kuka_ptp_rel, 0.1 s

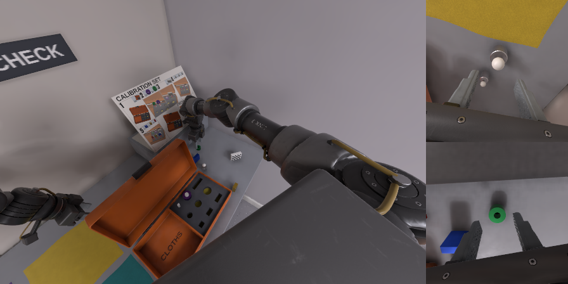R joints 82 8 -126 36 -60 24 91, 666 -247 53, 0 0 -100, 59 -81 0, 50. L joints 89 49 -111 107 -54 -5 -99, 503 286 117, 11 -24 -97, 90 44 0, 56. Torso joints 863. Base. Head -30 48. Camera 119 -39 707, 58 -33 -74, -50 -87 0

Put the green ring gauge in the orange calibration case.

R: PTP_REL {A1 -1.14, A2 -0.99, A3 -0.92, A4 -2.30, A5 0.67, A6 1.03, A7 -0.38}
L: PTP_REL {A1 -0.03, A2 0.04, A3 -0.01, A4 -0.09, A5 0.05, A6 0.06, A7 -0.12}
